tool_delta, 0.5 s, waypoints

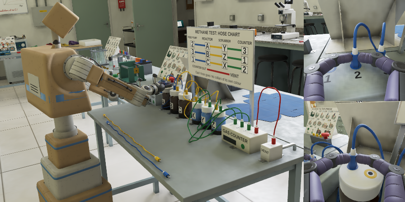R 61 474 2006, 56 0 83, 83 0 -56, 7, tips 0 -14 131, 0 10 131. L 6 534 2139, 95 0 32, 32 0 -95, 7, tips 0 13 130, 0 -10 131. Base. Camera 629, -2 28 96, 100 7 0

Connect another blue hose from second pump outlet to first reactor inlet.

R501500499500500500519t500488499i500514499 L502500499500500500519t500512500i500487499 B500500500
